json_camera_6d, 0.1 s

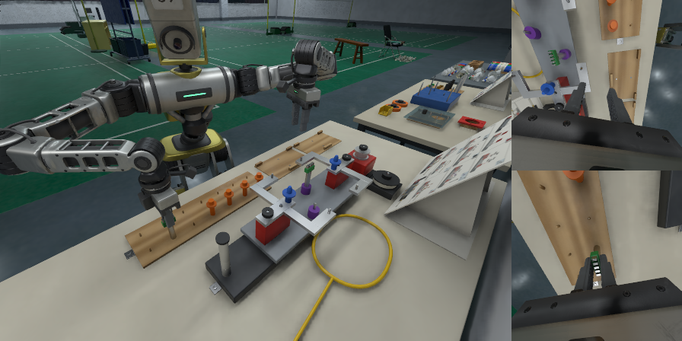R -237 134 628, -1 81 59, 68 44 -59, 13. L 140 -150 749, 0 81 58, -39 -54 75, 40. Base. Camera 559, 1 -81 -58
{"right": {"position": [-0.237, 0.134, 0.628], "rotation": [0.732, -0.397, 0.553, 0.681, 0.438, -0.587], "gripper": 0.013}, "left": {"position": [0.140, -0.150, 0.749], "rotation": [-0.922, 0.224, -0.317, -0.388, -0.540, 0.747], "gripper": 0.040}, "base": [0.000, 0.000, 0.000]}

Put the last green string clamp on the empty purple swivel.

{"right": {"position": [-0.237, 0.128, 0.623], "rotation": [0.733, -0.397, 0.553, 0.681, 0.438, -0.587], "gripper": 0.000}, "left": {"position": [0.140, -0.150, 0.749], "rotation": [-0.922, 0.224, -0.317, -0.388, -0.540, 0.747], "gripper": 0.040}, "base": [0.000, 0.000, 0.000]}
